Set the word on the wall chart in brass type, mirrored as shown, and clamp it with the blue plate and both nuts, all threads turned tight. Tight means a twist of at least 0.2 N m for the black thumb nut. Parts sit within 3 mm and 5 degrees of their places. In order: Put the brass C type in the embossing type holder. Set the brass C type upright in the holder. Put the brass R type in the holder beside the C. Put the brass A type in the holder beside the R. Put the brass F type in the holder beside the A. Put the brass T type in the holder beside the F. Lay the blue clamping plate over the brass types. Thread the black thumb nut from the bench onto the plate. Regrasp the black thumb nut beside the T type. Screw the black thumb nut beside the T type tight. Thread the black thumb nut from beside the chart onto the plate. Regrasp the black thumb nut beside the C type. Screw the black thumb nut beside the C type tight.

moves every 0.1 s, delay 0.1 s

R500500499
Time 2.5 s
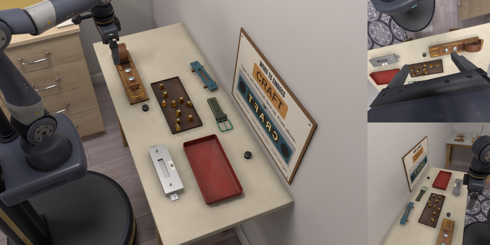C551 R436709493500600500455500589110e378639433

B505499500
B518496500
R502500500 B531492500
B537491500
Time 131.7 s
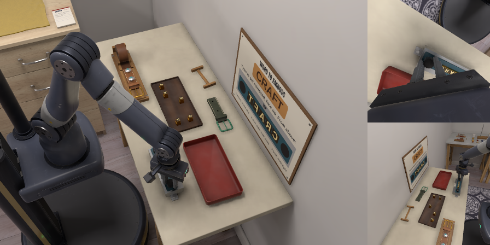C551 R488769400500600500419500558026e433649421

R500500500500555500500
R500500500500555500500
R500500500500555500500
R500500500500555500500
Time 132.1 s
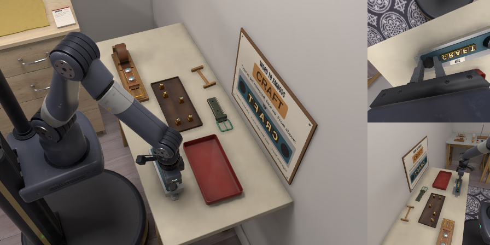C551 R488769400500600500487500599026e433649421

R500500500500555500500
R500500500500555500500
R500500500500556500500
R500500500500555500500
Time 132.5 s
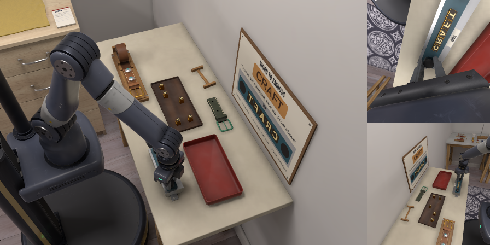C551 R488769400500600500564500577026e433649421

R500500500500555500500
R500500500500555499500
R500500500500555499500
R500500500500555500500
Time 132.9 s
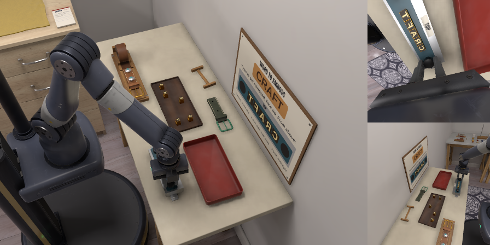C551 R488769400500600500600500505026e433649421

R500500500500556500500
R500500500500556500500
R500500500500555500500
R500500500500555500500
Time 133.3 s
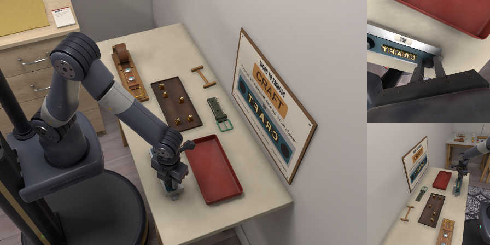C551 R488769400499600500572500430026e433649421

R500500500500556500500
R500500500500553500500
R500500500500544500500
R500500500500532500500
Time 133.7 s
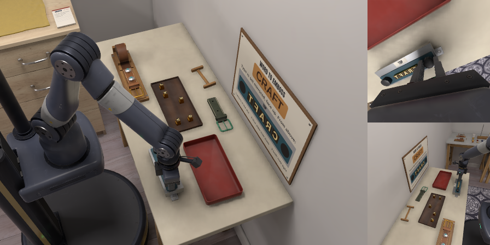C551 R488769400499600500511500401026e433649421

R500500500500518500500
hold
hold
R500500500500501500510
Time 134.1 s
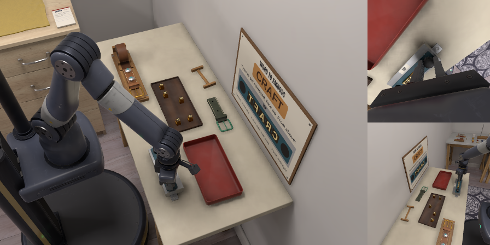C551 R488769400499600500488500401026e433649421

R500500500500499500506
R500500500500488500500
R499500500500475500500
R499500500500461500500
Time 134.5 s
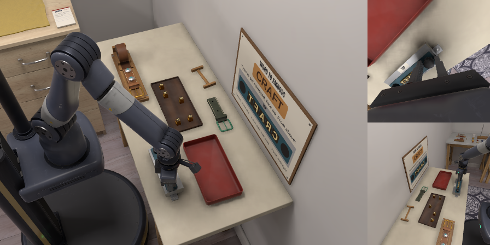C551 R488769400499600500506500400032e433650421

R500500501500450500500
R500499501500447500500
R500499500500446500500
R499500500500445500500
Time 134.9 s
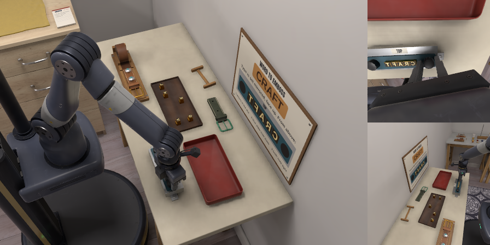C551 R488769400500600500574500433032e433649421

R499500500500445500500
R500499500500445500500
R500499500500445500500
R500500500500445500500
